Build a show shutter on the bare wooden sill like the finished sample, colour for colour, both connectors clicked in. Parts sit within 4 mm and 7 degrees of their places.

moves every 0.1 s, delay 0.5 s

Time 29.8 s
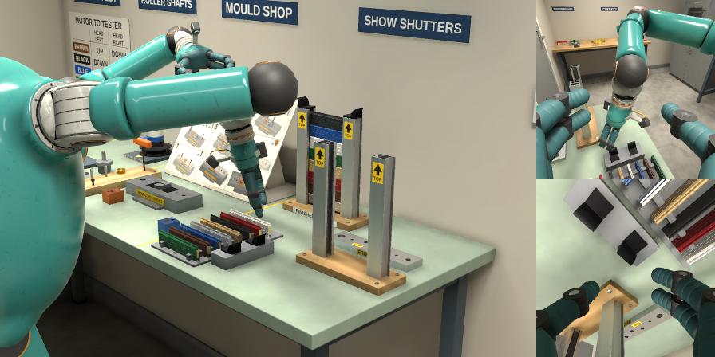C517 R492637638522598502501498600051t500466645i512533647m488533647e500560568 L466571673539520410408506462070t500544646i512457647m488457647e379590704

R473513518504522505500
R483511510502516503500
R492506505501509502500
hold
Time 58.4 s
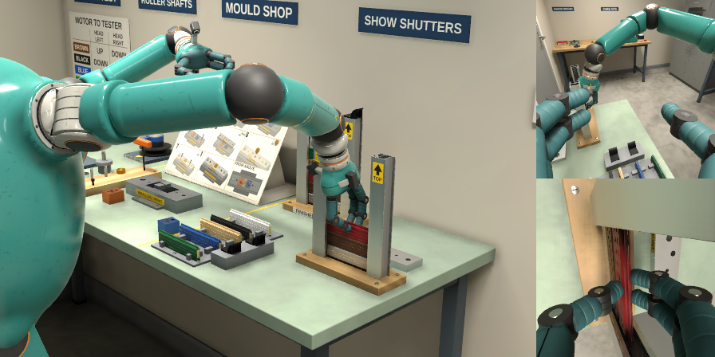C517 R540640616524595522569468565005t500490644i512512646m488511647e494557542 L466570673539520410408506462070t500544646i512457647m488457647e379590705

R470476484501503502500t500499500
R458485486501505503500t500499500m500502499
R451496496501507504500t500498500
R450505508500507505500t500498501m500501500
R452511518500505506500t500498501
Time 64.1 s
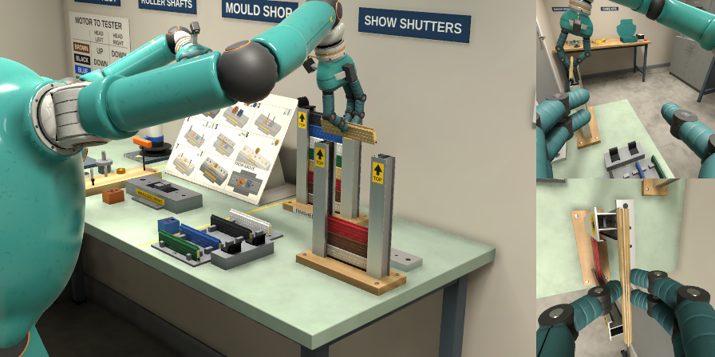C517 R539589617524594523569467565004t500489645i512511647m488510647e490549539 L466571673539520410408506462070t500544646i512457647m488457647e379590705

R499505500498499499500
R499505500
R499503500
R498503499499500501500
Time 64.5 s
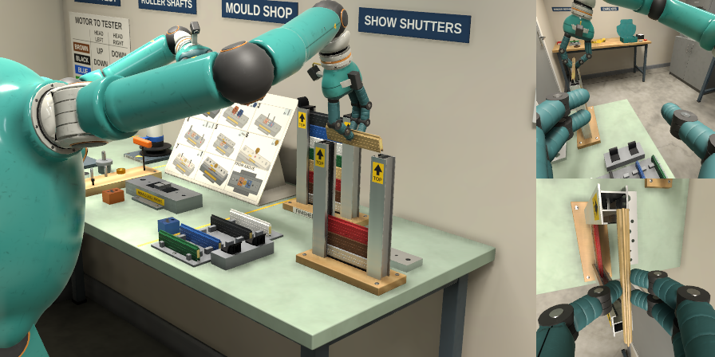C517 R540590616524594523569467565004t500489645i512511647m488510647e490549538 L466571673539520410408506462070t500544646i512457647m488457647e379590705

R499503499499500502500
R501503501497500504500
R502504502495500506500e508500517
R503507504493500507500
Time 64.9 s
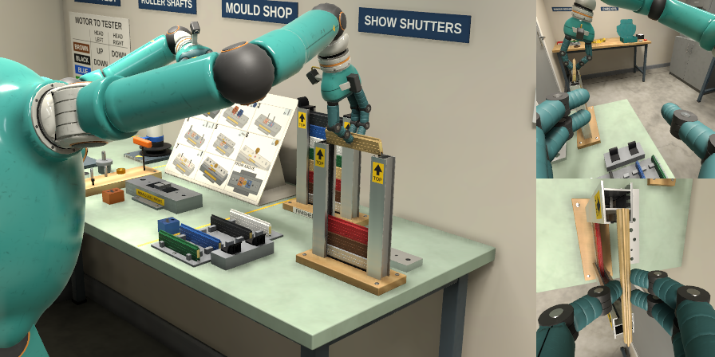C517 R540592616525595521568467566004t500489645i512511647m488510647e490549538 L466571673539520410408506462070t500544646i512457647m488457647e379590705

R503510504493500507500
R503518502494501506500
R502524500
R500532500502500498500
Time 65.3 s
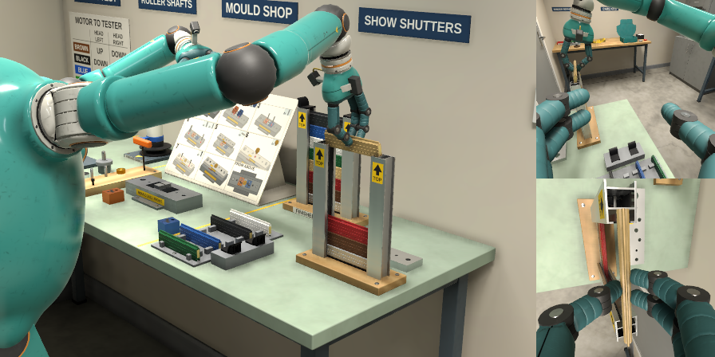C517 R540593615521596518569473567004t500489645i512511647m488510647e491549540 L466570673539520410408506462070t500544646i512457647m488457647e379590705

R499540499506499493500
R499544498508500490500
R498545499509500491500t500514494m500486494
R499542500506500495500
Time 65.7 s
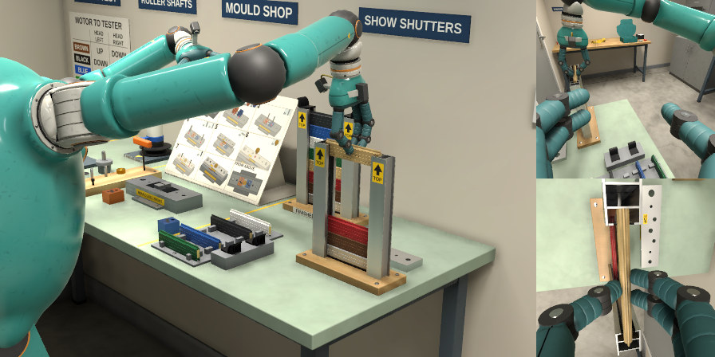C517 R541601616512599509572486568004t500489645i512511647m488510647e495551548 L466571673539520410408506462070t500544646i512457647m488457647e379590705

R500537500503500498500
R500528501
R500518500
R500508500
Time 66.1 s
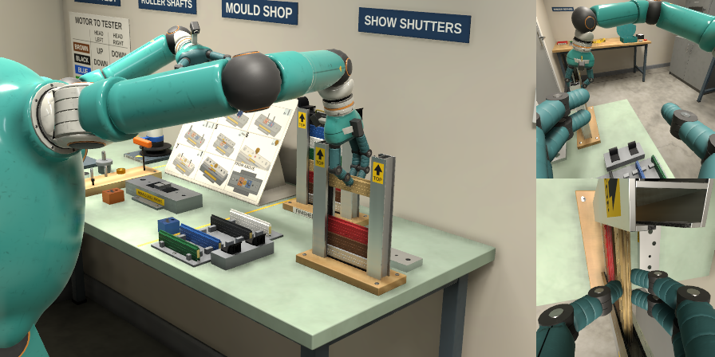C517 R541619616523595519569470566004t500490645i512511647m488511647e492553540 L466570673539520410408506462070t500544646i512457647m488457647e379590705

R500503500
Ri500486494m500485493
hold
Rt500510496i500490496m500489495
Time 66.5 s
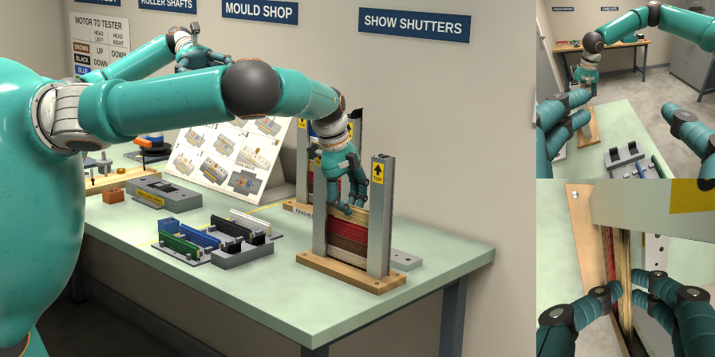C517 R540632616525595521569468565004t500490645i512511647m488511647e492556540 L466571673539520410408506462070t500544646i512457647m488457647e379590705

R501500500t500503499i500496499m500496499
R500498500t500499500i500501500m500501500
R498488498t500498500i500502500m500502500
R493477494t500497500i500503500m500503500
R480471488499503501500t500497500
R466473483499507502500t500499500i500500499m500500499
R455480488499510503500t500499500m500498498
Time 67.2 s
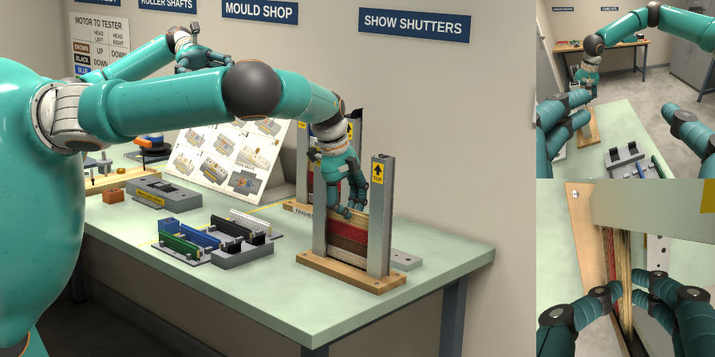C517 R540632616525595521569468565005t500490645i512512647m488512647e493556540 L466571673539520410408506462070t500544646i512457647m488457647e379590705

R450489499498511505500t500499500i500499499m500499499
R450500510498511506500
R452508518498509506500t500499501
R453514522498506505500
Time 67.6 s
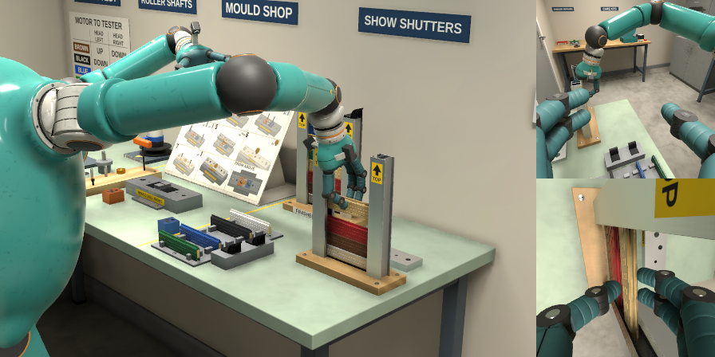C517 R535623613524595520571469563014t500486645i512517648m488517648e488550533 L466571673539520410408506462070t500544646i512457647m488457647e379590705

R454516523498504504500
R455519524498501505500t500499500e517511530 Le500500500
R457521524498499505500e517511533
R457522524499498503500
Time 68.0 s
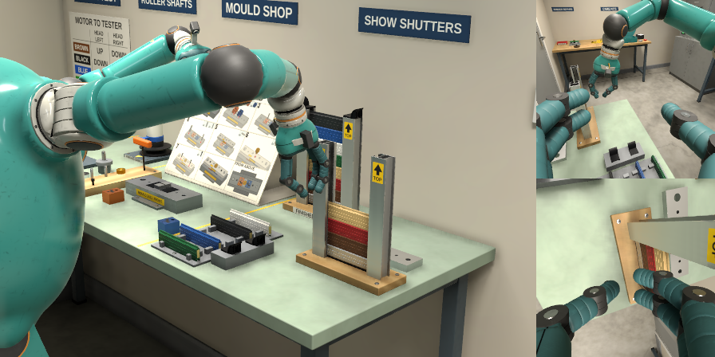C517 R513619613522597514582474552013t500485645i512516647m488516647e487550534 L466571673539520410408506462070t500544646i512457647m488457647e379590705

R456523522498496503500
R457523521498495503500
R456524520498494503500
R455524518498493503500
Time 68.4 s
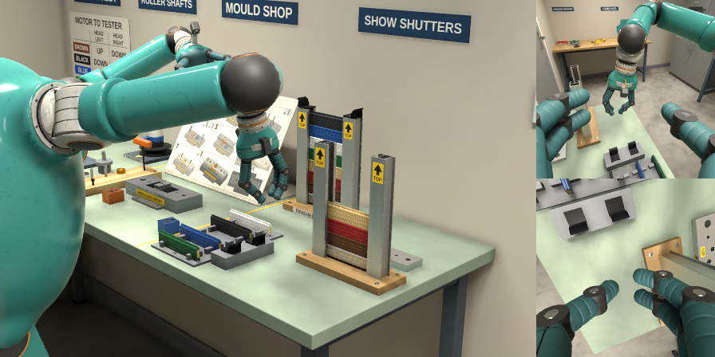C517 R493627623516598510585481549014t500484646i512516647m488516647e495555546 L466571673539520410408506462070t500544646i512457647m488457647e379590705

R455523517498492502500e503522546
R456523514498492502500e499522546
R459523511499492502500
R472524506499494501500i500499500
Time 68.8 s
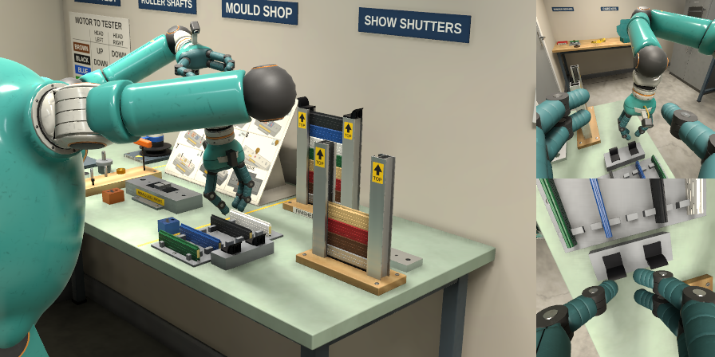C517 R474637632512599508583486555015t500484646i512516647m488516647e500564565 L466570673539520410408507462070t500544646i512457647m488457647e379590705

R487522502499496500500
R496518500
R499513500
R500507500
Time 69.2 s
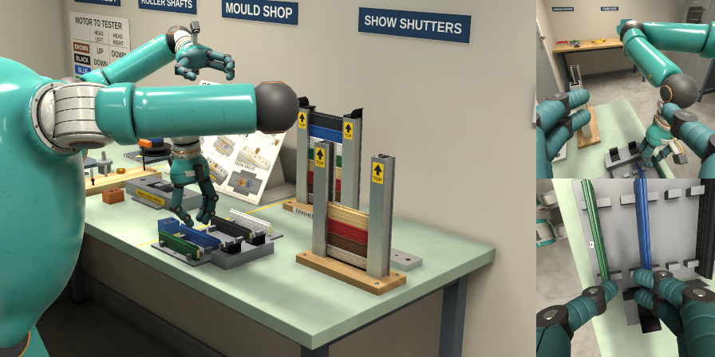C517 R455647639508600506576490564015t500484646i512516647m488516647e500574584 L466570673539520410408507462070t500544646i512457647m488457647e379590705

hold
hold
hold
hold
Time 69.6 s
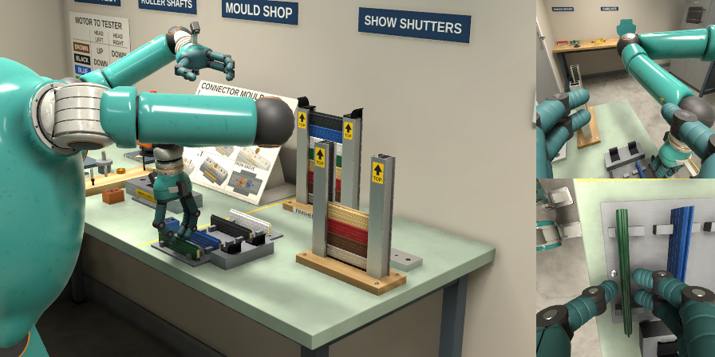C517 R449656640507600505573491568014t500484646i512515647m488516647e499581588 L466571673539520410408506462070t500544646i512457647m488457647e379590705

R501501501t500505500i500494500m500494500
hold
Rt500505500i500494500m500494500
R500498500t500501499i500499499m500493499
R500488500t500505498i500496498m500496498
R501475500t500511495i500491496m500493496
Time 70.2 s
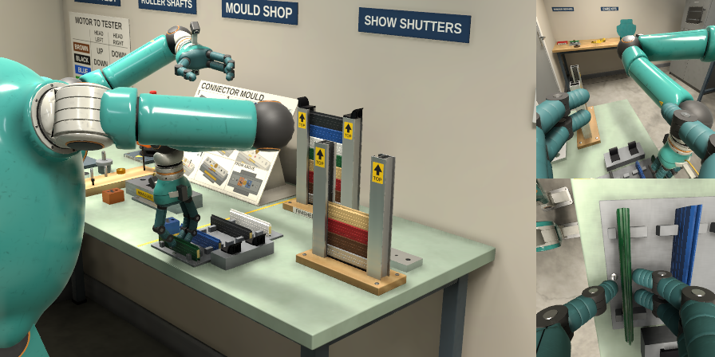C517 R449657640507600505573491568014t500484646i512514647m488515647e499581588 L466571673539520410408506462070t500544646i512457647m488457647e379590705

R506463500t500517492i500488495m500489495
R511455499499501499500t500517492i500487495m500488495
R519452498499502497500e501464486
R526453497499501497500
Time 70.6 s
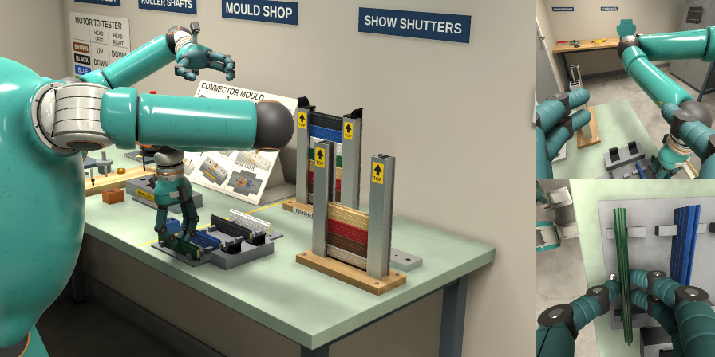C517 R449657640507600505573491568007t500487646i512511647m488510648e499581588 L466571673539520410408506462070t500544646i512457647m488457647e379590705

R531456496500501497500
R534459494501501497500
R536460494501500496500
R538461494502500496500
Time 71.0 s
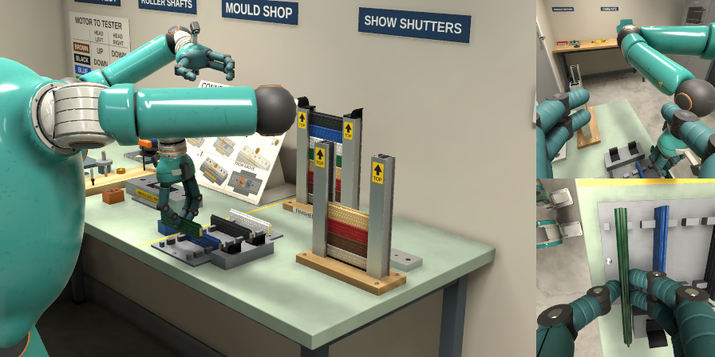C517 R453639640508600505573491568004t500488645i512510647m488510647e500567584 L466571673539520410408506462070t500544646i512457647m488457647e379590705

R540464493502500497500
R542466491502500497500
R543468490503499497500
R544470490503499497500
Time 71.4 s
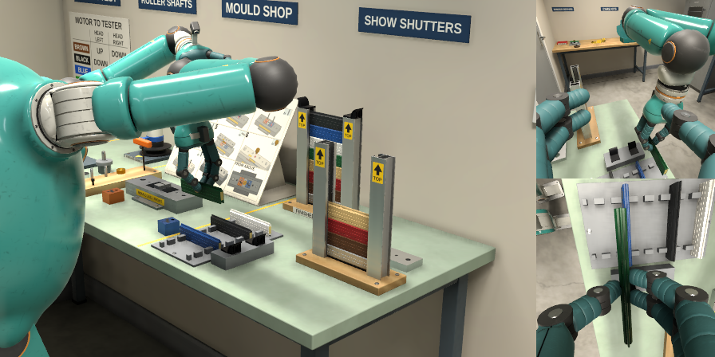C517 R467620638513599505573487566004t500488645i512510647m488510647e500556570 L466571673539520410408506462070t500544646i512457647m488457647e379590705

R545472489503499497500
R547474488504500497500
R548478486504500497500
R548482484503499497500
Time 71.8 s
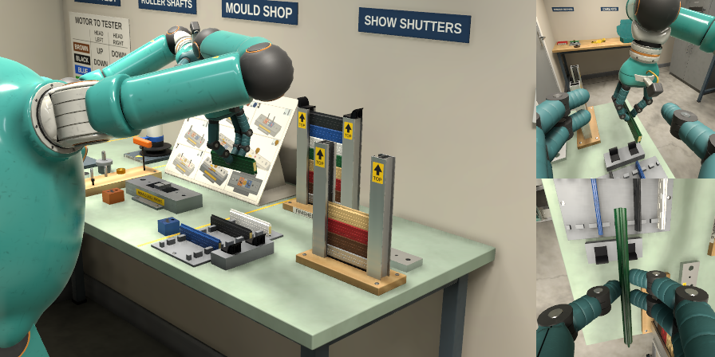C517 R482606635517598508573482566004t500488645i512510647m488510647e497551560 L466571673539520410408506462070t500544646i512457647m488457647e379590705

R549485482503499497500
R550490482503499497500
R550497480503500498500
R546503478502500498500
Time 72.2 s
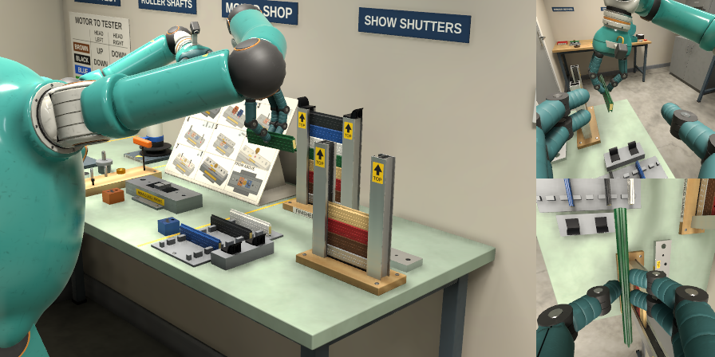C517 R505593630521597515571475566004t500488645i512510647m488510647e493548547 L466571673539520410408506462070t500544646i512457647m488457647e379590705

R535507482
R523509487501500499500
R511507493501500499500
hold
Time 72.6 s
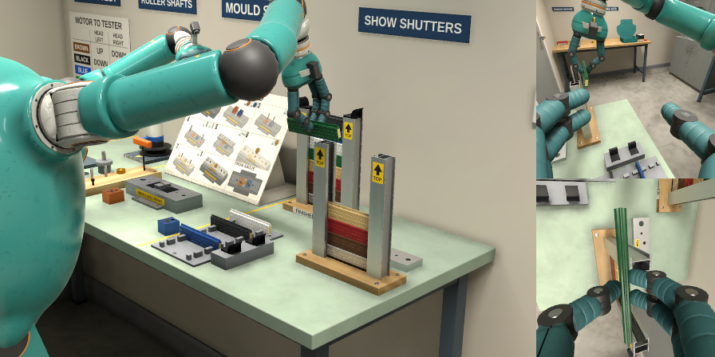C517 R527587623523595520569470565004t500488645i512510647m488510647e491548541 L466571673539520410408506462070t500544646i512457647m488457647e379590705

hold
hold
hold
hold
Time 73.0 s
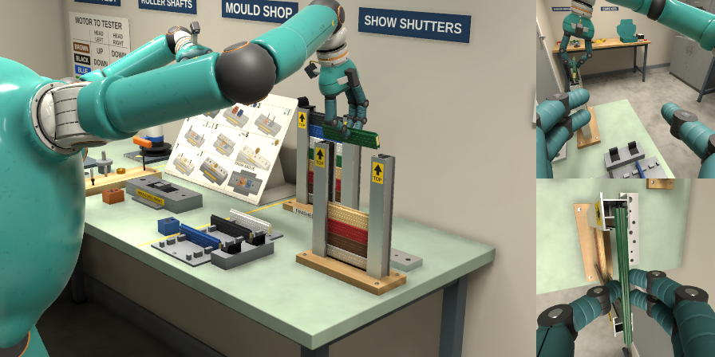C517 R540590616524595522569468565004t500488645i512510647m488510647e490549539 L466571673539520410408506462070t500544646i512457647m488457647e379590705

hold
R500500501
hold
hold
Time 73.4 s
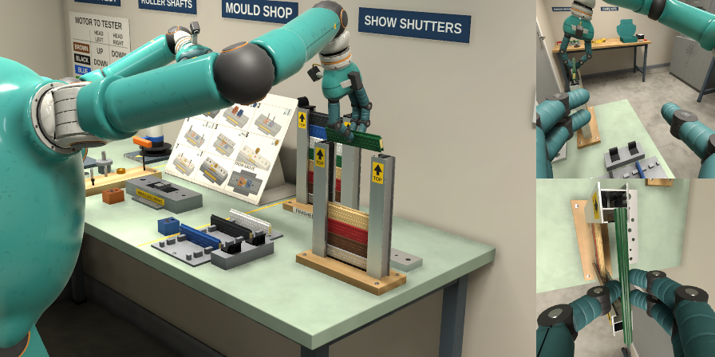C517 R540591616525594522569467565004t500488645i512510647m488510647e490549538 L466571673539520410408506462070t500544646i512457647m488457647e379590705

hold
R500502500500500501500
R500504500
R499504500501500501500
R498503499
R499502498499500501500
R499503499498500502500
R501503501496500504500
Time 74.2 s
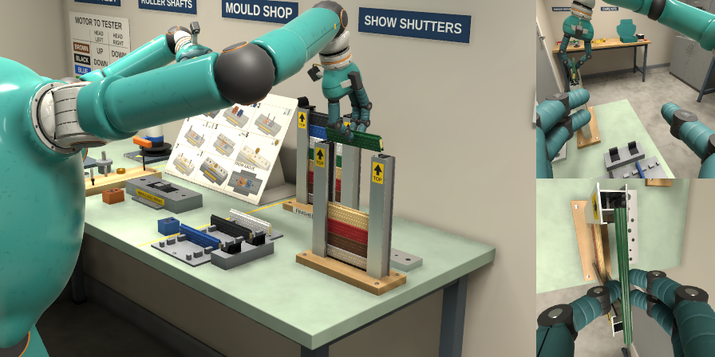C517 R540591616524595522569468565004t500488645i512510647m488510647e490549539 L466571673539520410408506462070t500544646i512457647m488457647e379590705

R503505502494500506500e507501516
R503507503493500507500
R503510504493500507500
R502518502495500506500
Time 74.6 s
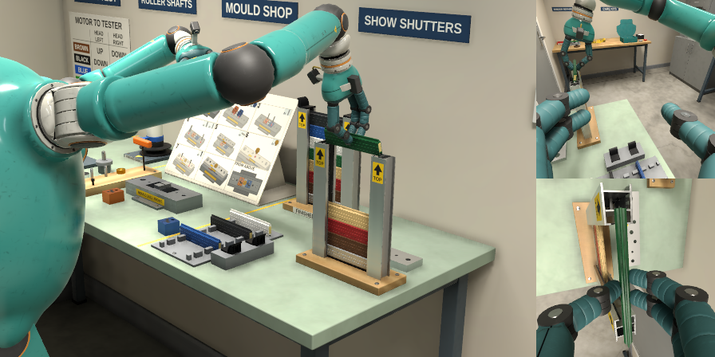C517 R540592615523595522569469565004t500488645i512510647m488510647e490549539 L466570673539520410408506462070t500544646i512457647m488457647e379590705

R501527501497500503500
R501536500502500497500
R499543499507500492500
R498543498510500490500
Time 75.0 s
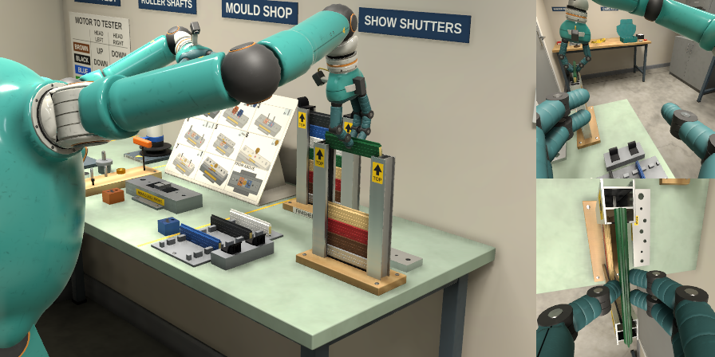C517 R540594616515598514571479567004t500488645i512510647m488510647e493550544 L466571673539520410408506462070t500544646i512457647m488457647e379590705

R498539498509500491500t500515493i500486493
R499530499505500495500
R500520501
R500510501
